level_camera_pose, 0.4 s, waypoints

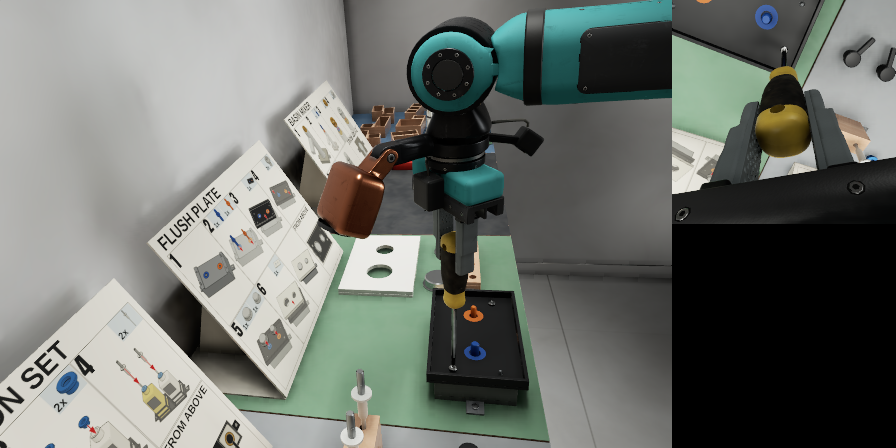R 110 319 513, 0 100 0, 39 0 -92, 31. Camera 552, -5 45 89, 99 10 0
R528580378500600500539500408031

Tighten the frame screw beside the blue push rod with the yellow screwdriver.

R527580379500600500599500487023
